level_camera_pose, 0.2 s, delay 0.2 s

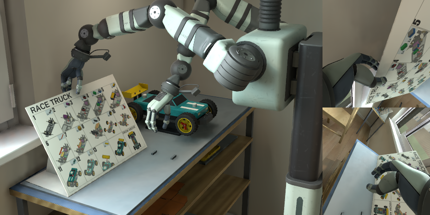R -14 606 1461, 0 100 -1, -82 -1 -57, 26, tips 12 20 104, 20 59 106, 6 58 105, -8 34 55. L -304 511 1542, 5 80 -59, 78 -41 -48, 30, tips 13 -18 105, 20 -60 105, 5 -60 105, -8 -34 55. Base. Camera 772, 0 35 94, 100 1 0
R497652615500600499418499443026t500500500i500500500m500500500r500500500 L424628636505580441578459452030t500500500i500500500m500500500r500500500 B500500500

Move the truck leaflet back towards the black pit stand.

R497652615500600499418499443027i501499500r500500499 L423623638505580441578459452030t500499500
